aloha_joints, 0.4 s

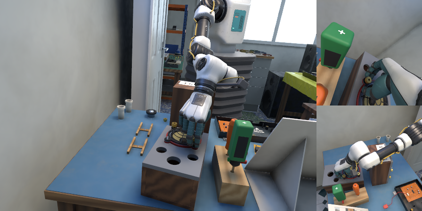R joints 38 30 50 -1 -63 42, 551 -585 136, 0 0 -100, 57 -82 0, 26, tips 15 24 125, 24 65 126, 6 65 125, -10 40 66, -21 39 59. Torso joints 440. Base. Camera 986 -962 456, -82 45 -36, 46 89 7
[0.670, 0.517, 0.872, -0.015, -1.099, 0.734, 0.27, 0.015, 0.024, 0.125, 0.024, 0.065, 0.126, 0.006, 0.065, 0.125, -0.010, 0.040, 0.066, -0.021, 0.039, 0.059, 0.440, 0.000, 0.000, 0.000]

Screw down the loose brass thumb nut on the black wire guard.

[0.661, 0.545, 0.907, 0.069, -1.086, 0.613, 0.24, 0.014, 0.028, 0.124, 0.023, 0.065, 0.125, 0.007, 0.065, 0.125, -0.010, 0.040, 0.066, -0.021, 0.039, 0.059, 0.440, 0.000, 0.000, 0.000]
